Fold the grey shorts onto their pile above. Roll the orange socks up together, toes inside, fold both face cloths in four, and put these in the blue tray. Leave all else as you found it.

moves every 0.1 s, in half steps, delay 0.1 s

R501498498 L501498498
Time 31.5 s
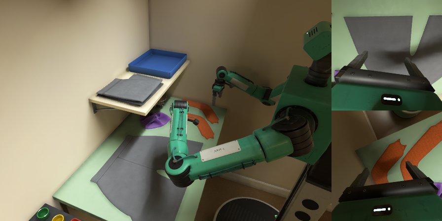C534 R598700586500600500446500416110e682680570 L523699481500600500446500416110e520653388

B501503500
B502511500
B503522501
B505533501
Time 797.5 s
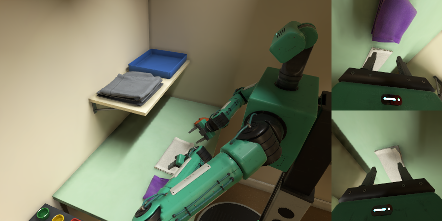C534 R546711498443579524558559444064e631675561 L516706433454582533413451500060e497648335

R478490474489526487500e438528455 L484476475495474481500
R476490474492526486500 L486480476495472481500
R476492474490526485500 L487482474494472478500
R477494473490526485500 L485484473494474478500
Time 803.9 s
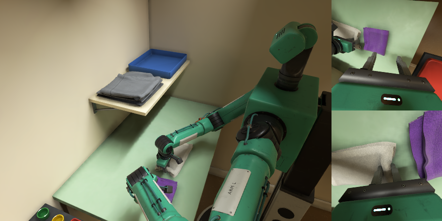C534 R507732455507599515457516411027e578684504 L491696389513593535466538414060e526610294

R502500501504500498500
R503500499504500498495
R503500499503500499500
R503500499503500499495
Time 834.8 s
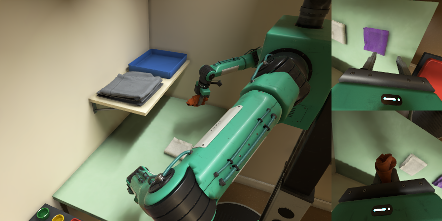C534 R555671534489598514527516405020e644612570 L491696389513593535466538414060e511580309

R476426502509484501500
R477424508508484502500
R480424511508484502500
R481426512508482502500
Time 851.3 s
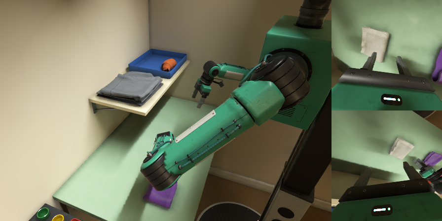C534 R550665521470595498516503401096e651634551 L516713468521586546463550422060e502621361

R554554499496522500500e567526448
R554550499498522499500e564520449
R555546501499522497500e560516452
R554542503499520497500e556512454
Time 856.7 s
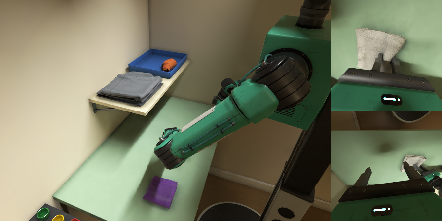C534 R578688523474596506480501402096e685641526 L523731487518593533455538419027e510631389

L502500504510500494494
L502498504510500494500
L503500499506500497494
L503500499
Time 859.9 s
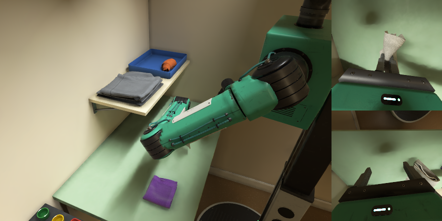C534 R578688523474596506480501402096e685640526 L530688495512594533460535415013e499619389

hold
L501496498499500502500
hold
hold
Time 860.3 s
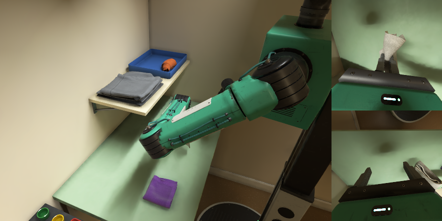C534 R578688523474596506480501402096e685640526 L530686495511594533460534415013e498618389

hold
hold
L500498496
hold
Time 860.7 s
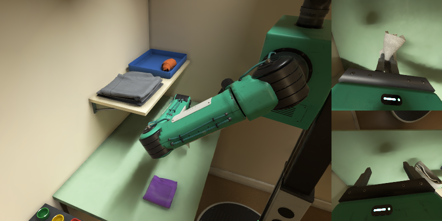C534 R578688523474596506480501402096e685640526 L530686495511594533460534415013e499618389

L500500496
hold
hold
hold
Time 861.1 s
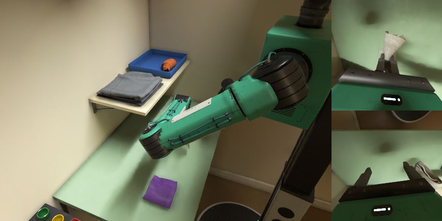C534 R578688523474596506480501402096e685640526 L530686495511594533460534415013e498618389

hold
hold
L502478497499498502500
L502458492501496503500
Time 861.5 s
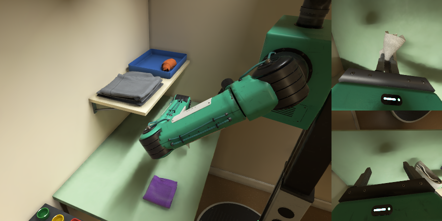C534 R578688523474596506480501402096e685640526 L530686494511594533460534415013e498618389

L502434489501494505500e482476492
L503418488503494506500e478470494
L502408489503494506500e477468496
L502410489503492506500e480470498
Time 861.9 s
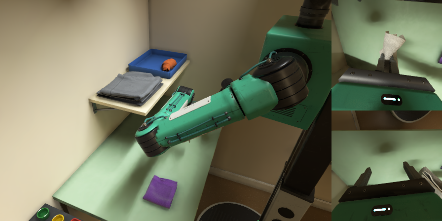C534 R578688523474596506480501402096e685641526 L530671493506594535463534414013e495614387

L501410494502492508500e481468505
L502408497502494508500e481466510
L502408497503496506500e482466511
L501410498506496506500e482466508
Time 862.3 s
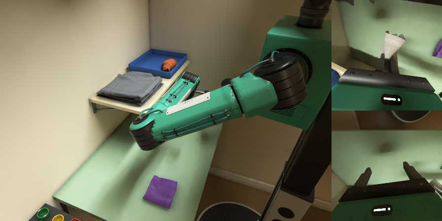C534 R578688523474596506480501402096e685641526 L530652492499593537465534413013e491607387

L498410499507496504500e482464508
L498410499507496504500e483464509
L498408499507496504500e483462509
L498408499507498504500e484460512
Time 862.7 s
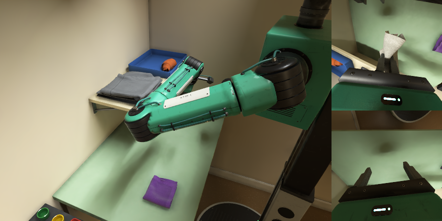C534 R578688523474596506480501402096e685641526 L530632492495591542466538414013e487599389

L497410501507498504500e484460512
L496410502507498504500e486460513
L492410507508498502500e487458511
L485412510507498500500e488458509
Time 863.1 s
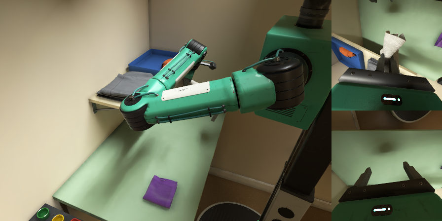C534 R578688523474596506480501402096e685641526 L529613493492588547466541416013e484591392

L480414514508498498500e490458510
L478418518
L483434513505500499500
L490456510
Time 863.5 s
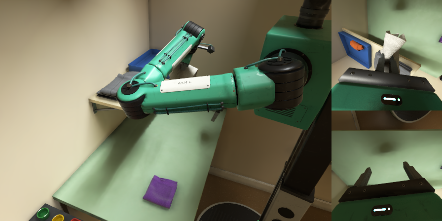C534 R578688523474596506480501402096e685641526 L524596496492586550467545417013e482581395

L495478504
hold
hold
hold
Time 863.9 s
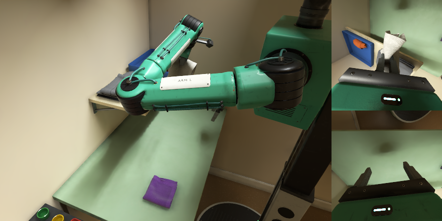C534 R578688523474596506480501402096e685641526 L523592497492586551467546418013e482579396

hold
L502498497503500499500
hold
hold
B505497493
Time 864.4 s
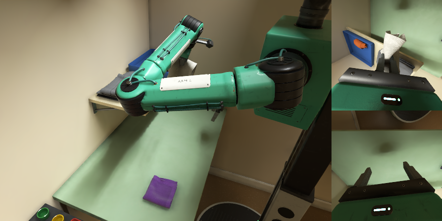C534 R578688523474596506480501402096e685641526 L523592497493585552467547418013e482579395

B515491480
B528483463
B538476449
B545471438
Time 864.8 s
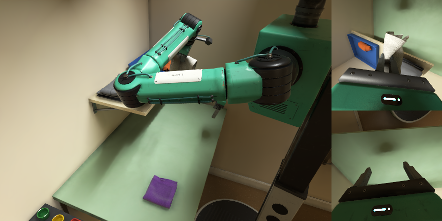C534 R581687533474596509473501404096e687641529 L525591511497585553461548421013e477579410

L500502512499500502500 B549468433
B550467432
B547469436
L509494489 B540474444
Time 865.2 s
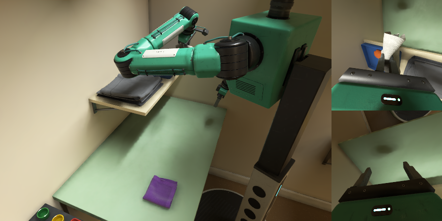C534 R594688565477596512455501411096e697641537 L534592555507585552447547430013e468579461

B531480456
B520487472
B508495488
hold
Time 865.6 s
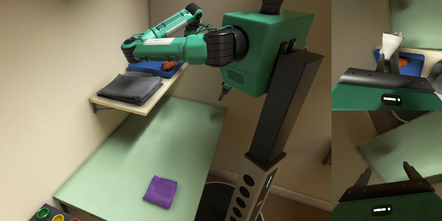C534 R605688580478596515445500417096e705640542 L545592577512585551439547436013e467579497

hold
hold
hold
hold
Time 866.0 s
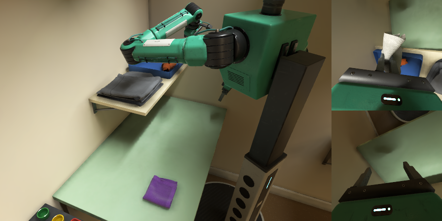C534 R604687578478596516445501417096e705641541 L544592574512585551439547436013e467579497

hold
hold
hold
hold
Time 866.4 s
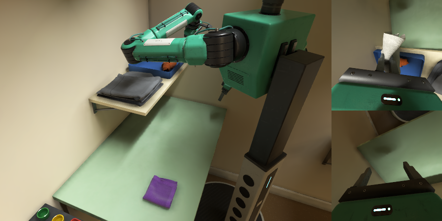C534 R604688579478596515445501417096e705641542 L544592576512585551439547436013e468579497

hold
hold
hold
hold
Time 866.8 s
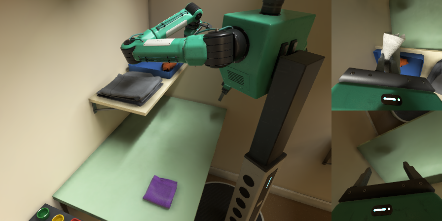C534 R604688579478596515445501417096e705641542 L544592576512585551439547436013e467579497

hold
hold
hold
hold
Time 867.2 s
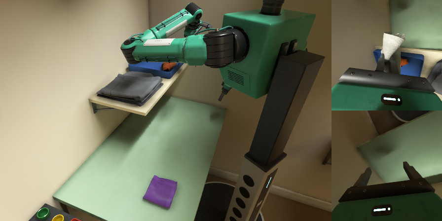C534 R604688579478596515445501417096e705641542 L544592576512585551439547436013e467579497

hold
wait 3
L492498507500498500500
L482498520
L473498535500496500500
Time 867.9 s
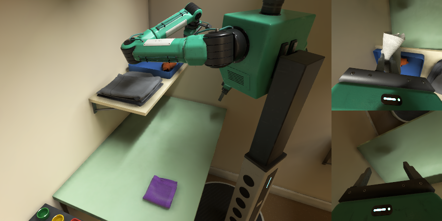C534 R604688579478596515445501417096e705641542 L543592577512585551440547435013e467579497

L465498545500494500500
L460498549501492498500
L460498549501492498500
L460498549500492500500
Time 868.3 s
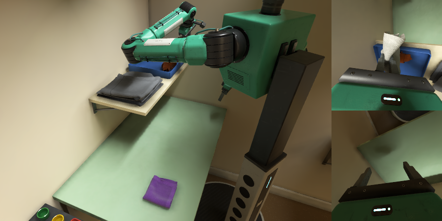C534 R604688579478596515445501417096e705641542 L535592587510585551443547432013e468579498

L460496549500492500500
L460496549500490500500e505488512
L460498549501490498500
L462498550501492498500
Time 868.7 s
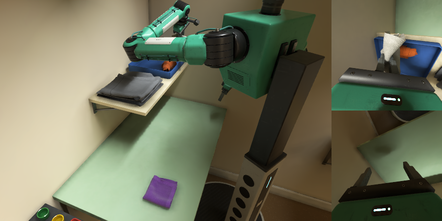C534 R604688579478596515445501417096e705641542 L527592598507586551448547429013e469578501

L462498550500492500500
L460496549500492500500
L462498550500492500500
L462498550501490498500
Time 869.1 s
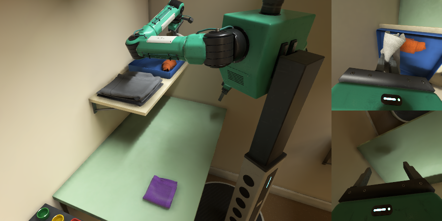C534 R604688579478596515445501417096e705641542 L519592610505586551452547426013e472576505

L460498549501490498500
L460498549499492497500
L462500550499494497500e521484528
L462504550499494497500
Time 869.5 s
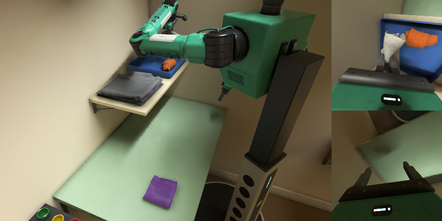C534 R604688579478596515445501417096e705641542 L510592621504586550457547423013e476575510

L463506548499494497500
L463508548500494496500
L463508548500494496500
L463512548498494496500
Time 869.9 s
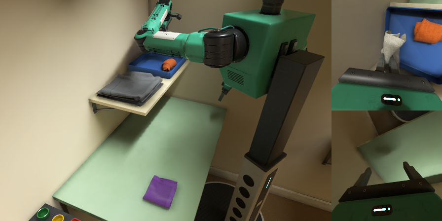C534 R604688579478596515445501417096e705640542 L502594633505587550461547421013e481572516

L464516546498494496500
L468524544499496495500
L470532540499498495500
L476542530499500495500
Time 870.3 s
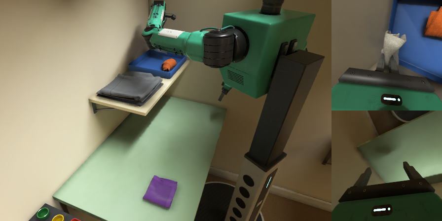C534 R604688579478596515445501417096e705640542 L495599643507588548465547419013e489570524

L483548522499502495500
L489542512499502495500
L494526506
L497512498
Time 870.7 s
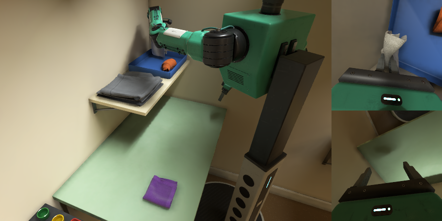C534 R604688579478596515445501417096e705640542 L492608648511588546466547419013e498570530

hold
hold
hold
L500498496499498497500
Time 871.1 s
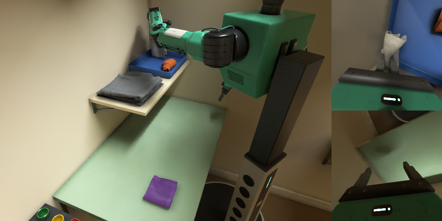C534 R604688579478596515445501417096e705640542 L491610649511588546466547419013e499571531

hold
hold
hold
hold
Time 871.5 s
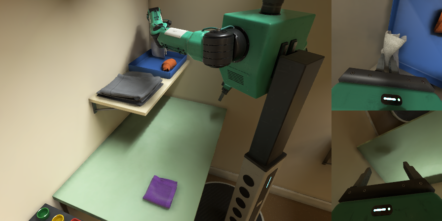C534 R604688579478596515445501417096e705640542 L491610649511588546467547418013e500570531

L501496494500500500500
hold
hold
hold
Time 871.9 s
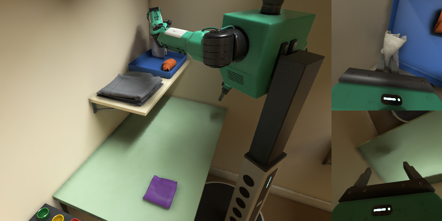C534 R604688579478596515445501417096e705640542 L491610649511588546467547418013e500570531

hold
L499498495
hold
hold
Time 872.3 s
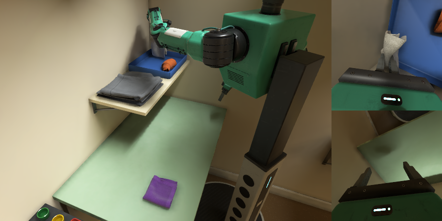C534 R604688579478596515445501417096e705640542 L491610649511588546467547418013e500570531

hold
hold
hold
hold
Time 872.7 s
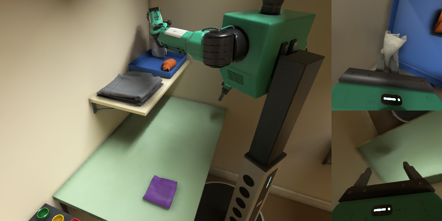C534 R604688579478596515445501417096e705640542 L491610649511588546467547418013e500570531

hold
hold
L498500487
L495502481
